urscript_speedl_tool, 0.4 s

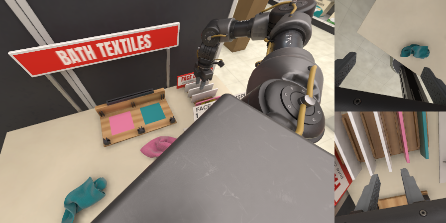R 183 565 581, 0 100 0, 35 0 -94, 36. L -594 206 -35, 0 100 0, 71 0 71, 110. Base. Head -45 55. Camera 732, 0 82 57, 100 0 0

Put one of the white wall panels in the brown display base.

speedl(in_tool([0.041, -0.002, 0.041, 0.00, 0.00, 0.00]), a=5) # right
rq_move(172) # right
speedl(in_tool([0.000, 0.000, 0.000, 0.00, 0.00, 0.00]), a=5) # left
rq_move(0) # left
set_base([0.000, 0.000, 0.000])
set_head([0.00, 0.00])
